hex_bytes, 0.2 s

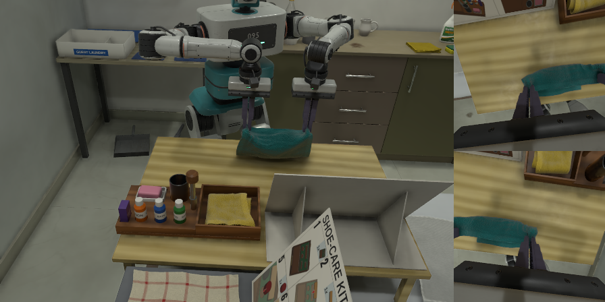R 78 660 1119, 0 100 1, -100 0 7, 4. L 276 658 1110, -1 100 0, -100 -1 7, 4. Base. Camera 809, 1 56 83, 100 -2 0

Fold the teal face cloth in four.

9717FF896800800800F8C96B80089A8038BE803FB2800800800
